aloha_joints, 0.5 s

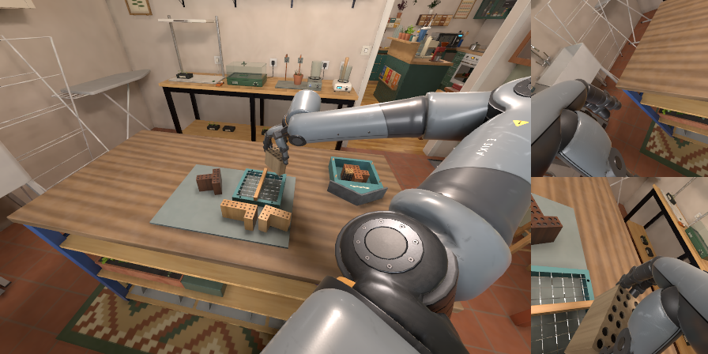R joints 69 121 -81 127 73 -43 43, 502 -450 172, -1 -10 -99, 99 -13 1, 83, tips 17 -1 124, 28 99 125, 6 98 125, -14 42 56. L joints 44 70 -10 125 68 -101 48, 535 283 307, 0 0 -100, -100 0 0, 96, tips 17 13 122, 29 -106 123, 6 -107 125, -18 -107 121. Torso joints 632. Base. Head -42 40. Camera 113 -36 539, 56 -52 -64, -67 -74 1
[0.773, 1.226, -0.168, 2.184, 1.193, -1.764, 0.831, 1.00, 0.017, 0.013, 0.122, 0.029, -0.106, 0.123, 0.006, -0.107, 0.125, -0.018, -0.107, 0.121, 1.203, 2.104, -1.412, 2.220, 1.277, -0.754, 0.751, 0.87, 0.017, -0.001, 0.124, 0.028, 0.099, 0.125, 0.006, 0.098, 0.125, -0.014, 0.042, 0.056, 0.632, 0.000, 0.000, 0.000, -0.736, 0.706]

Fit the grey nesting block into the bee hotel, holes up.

[0.769, 1.227, -0.168, 2.186, 1.190, -1.762, 0.831, 1.00, 0.017, 0.013, 0.122, 0.029, -0.106, 0.123, 0.006, -0.107, 0.125, -0.018, -0.107, 0.121, 1.419, 2.227, -1.647, 1.840, 2.096, -0.746, -0.528, 0.71, 0.019, 0.031, 0.123, 0.027, 0.083, 0.127, 0.006, 0.082, 0.124, -0.013, 0.042, 0.056, 0.634, 0.000, 0.000, 0.000, -0.735, 0.706]
